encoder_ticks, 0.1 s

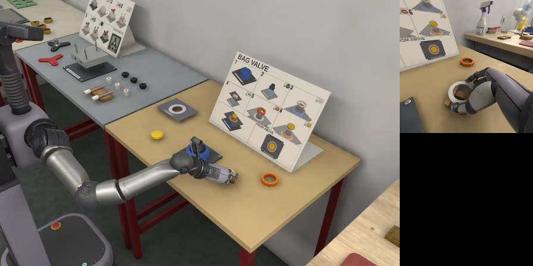R joints 147 101 55 76 76 53 -124, 470 -613 868, 63 29 -72, 42 -91 0, 36, tips 13 7 104, 12 74 105, 5 37 61, -8 34 54. Torso joints 567. Base. Camera -240 -1303 1766, 53 61 -59, 75 -66 -1
3720,3202,2674,2918,2914,2653,640,36,13,7,104,12,74,105,5,37,61,-8,34,54,567,0,0,2048

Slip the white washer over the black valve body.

3727,3190,2689,2913,2914,2676,640,21,13,14,104,13,67,105,5,37,58,-8,34,52,567,0,0,2048
